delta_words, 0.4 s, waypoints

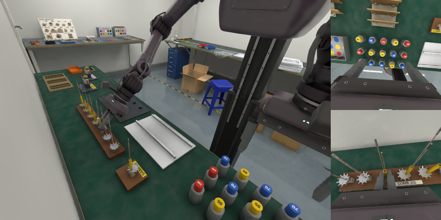R -233 391 468, -55 69 -47, -64 1 77, 7. L 211 214 167, 0 100 0, -65 0 76, 110. Base. Camera 430, 3 54 84, 100 -6 0

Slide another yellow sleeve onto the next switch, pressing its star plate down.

R right 1 down 6 away 1 tipaway 2 ccw 1 tipright 2 close 2 L left 4 near 1 tipaway 0 B500500500
